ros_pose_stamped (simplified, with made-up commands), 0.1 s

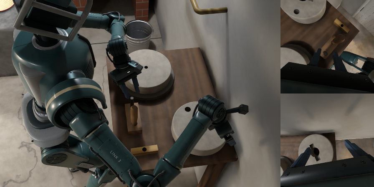R 516 -390 221, 47 -1 -88, -8 -100 -4, 110. L 279 -87 164, 11 -40 -91, -97 -26 0, 40. Base. Camera 38 -759 1148, 22 54 -81, 93 -37 1
right_pose: {position: {x: 0.5156, y: -0.3897, z: 0.2212}, orientation: {x: -0.970, y: 0.045, z: -0.240, w: 0.009}}
right_gripper: {position: 0.1100}
left_pose: {position: {x: 0.2787, y: -0.0875, z: 0.1639}, orientation: {x: 0.776, y: -0.594, z: 0.169, w: 0.127}}
left_gripper: {position: 0.0399}
base: {forward: 0.0000, left: 0.0000, turn_left: 0.000}

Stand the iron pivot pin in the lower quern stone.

right_pose: {position: {x: 0.5110, y: -0.4063, z: 0.2069}, orientation: {x: -0.971, y: 0.076, z: -0.225, w: -0.012}}
left_pose: {position: {x: 0.2780, y: -0.0874, z: 0.1591}, orientation: {x: 0.776, y: -0.594, z: 0.170, w: 0.129}}
base: {forward: -0.0002, left: 0.0000, turn_left: 0.000}
